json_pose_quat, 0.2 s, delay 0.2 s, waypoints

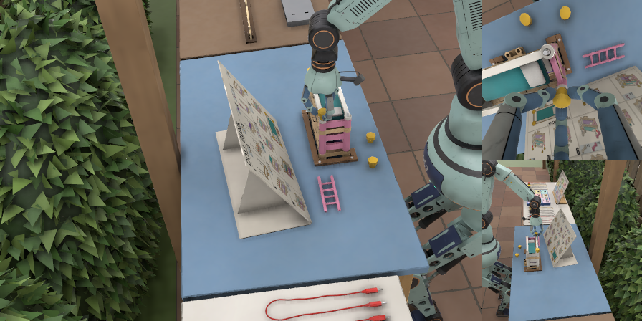R 336 -64 181, 0 -1 -100, 75 66 0, 20, tips 0 -18 146, 16 8 146, -15 8 146. Base. Camera 548 1048 1164, 1 -70 -71, -99 8 -10
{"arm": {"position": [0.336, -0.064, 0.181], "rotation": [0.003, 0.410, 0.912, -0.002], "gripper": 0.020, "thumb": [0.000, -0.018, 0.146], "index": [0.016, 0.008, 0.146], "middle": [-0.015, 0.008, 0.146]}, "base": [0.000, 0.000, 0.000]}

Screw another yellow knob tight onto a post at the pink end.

{"arm": {"position": [0.337, -0.064, 0.180], "rotation": [0.004, 0.753, 0.658, 0.000], "gripper": 0.005, "thumb": [0.000, 0.003, 0.134], "index": [-0.014, -0.006, 0.127], "middle": [0.011, -0.007, 0.127]}}
